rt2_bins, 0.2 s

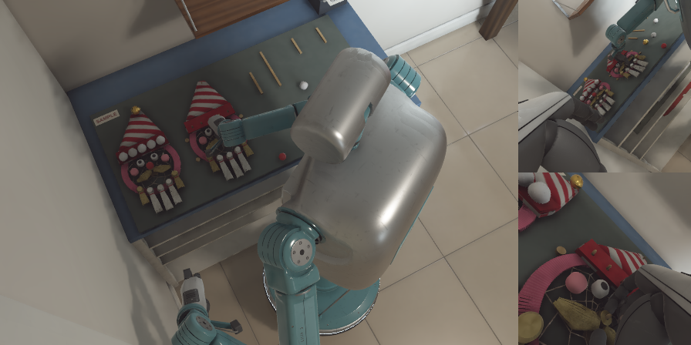R 483 -69 13, -3 -1 -100, 87 -49 -2, 12, tips 17 27 107, 17 65 108, 6 44 65. L 179 410 281, 0 0 -100, -77 64 0, 96, tips 15 12 123, 21 -106 124, 4 -106 125. Base. Camera -78 497 1553, 23 -32 -92, -84 -55 -2

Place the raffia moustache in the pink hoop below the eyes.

0 128 128 127 128 128 128 227 128 128 129 128 130 129 128 129 128 128 128 128 128 128 128 0 128 128 128 128 128 128 128 128 128 128 128 128
